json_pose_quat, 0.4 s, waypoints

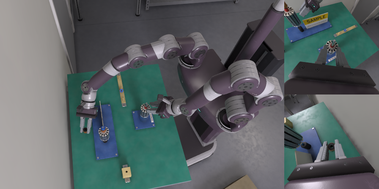R 689 -80 54, 38 65 -66, 86 -51 0, 23. L 362 -22 171, 45 -54 -71, -77 -64 0, 30. Base. Camera 696 417 1225, -26 -43 -86, -91 40 8
{"right": {"position": [0.689, -0.080, 0.054], "rotation": [0.204, -0.789, -0.453, -0.361], "gripper": 0.023}, "left": {"position": [0.362, -0.022, 0.171], "rotation": [0.161, 0.839, -0.392, 0.342], "gripper": 0.030}, "base": [0.000, 0.000, 0.000]}

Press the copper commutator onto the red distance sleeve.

{"right": {"position": [0.656, -0.098, 0.139], "rotation": [0.202, -0.792, -0.447, -0.362], "gripper": 0.000}, "left": {"position": [0.396, 0.028, 0.171], "rotation": [0.154, 0.847, -0.342, 0.376]}}
